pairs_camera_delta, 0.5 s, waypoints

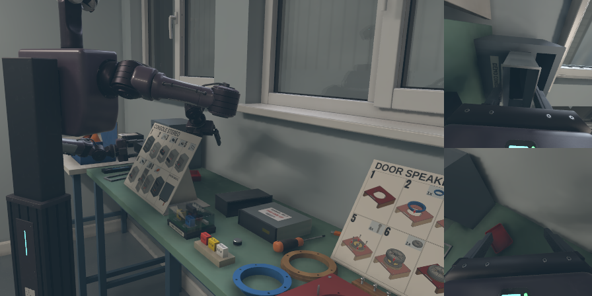R -70 -29 1648, 21 60 77, 94 9 -33, 110. L -411 -3 1905, 93 -13 34, -5 -97 -24, 56. Base. Camera 498, 2 -98 -20

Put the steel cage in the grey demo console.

R: position x=+0 y=+0 z=+0 | L: position x=+10 y=-4 z=+4 rotation rx=-1.6 ry=-1.9 rz=+2.0 grip=-10 | base forward=+0 left=+0 turn_left=+0.0
